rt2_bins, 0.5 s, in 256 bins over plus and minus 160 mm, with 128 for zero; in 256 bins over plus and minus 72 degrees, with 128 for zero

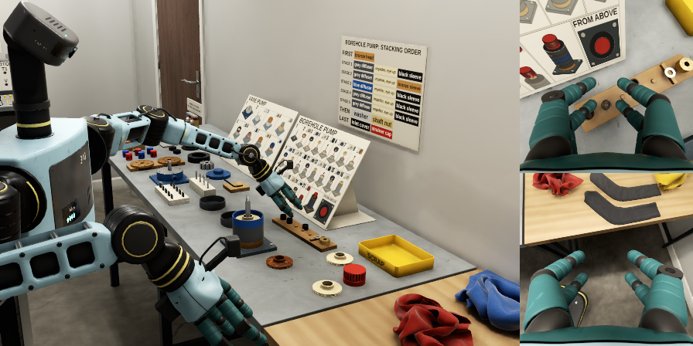R 476 -329 240, 60 22 -77, 34 -94 0, 56, tips 19 -36 131, 19 36 131, -19 36 131, -19 -36 131. L 539 637 65, 64 9 -76, 14 -99 0, 27, tips 19 22 131, 19 -22 131, -19 -22 131, -19 22 131. Base. Camera 549 -1050 708, -6 95 -30, 100 7 0

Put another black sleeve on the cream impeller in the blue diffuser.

0 128 128 128 128 128 128 125 128 128 128 128 128 128 128 128 128 128 128 128 127 128 112 128 128 121 192 128 128 128 128 128 128 128 128 128 128 128 128 128 128 128
